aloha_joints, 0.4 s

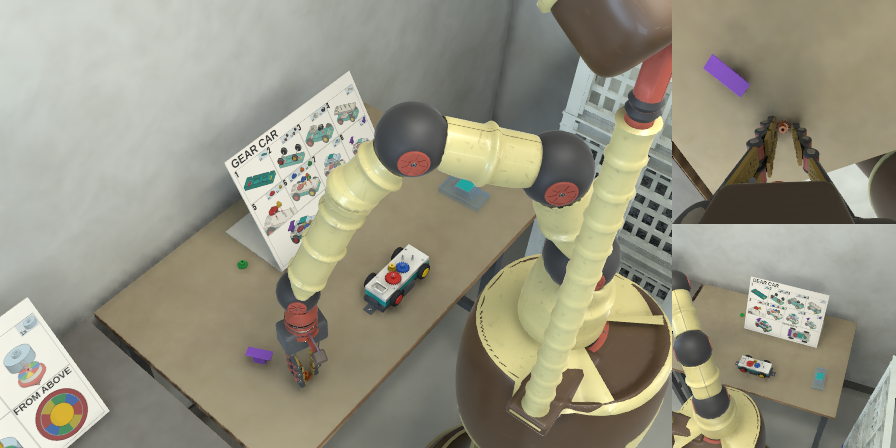R joints -39 22 42 95 1 21 60, 408 314 27, -1 0 -100, -36 -93 1, 23. Torso joints 279. Base. Camera -193 903 1446, 43 -50 -75, -76 -64 -1
[-0.689, 0.385, 0.731, 1.663, 0.013, 0.367, 1.042, 0.18, 0.279, 0.000, 0.000, 0.000]

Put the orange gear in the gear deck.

[-0.689, 0.385, 0.731, 1.663, 0.014, 0.367, 1.042, 0.00, 0.279, 0.000, 0.000, 0.000]
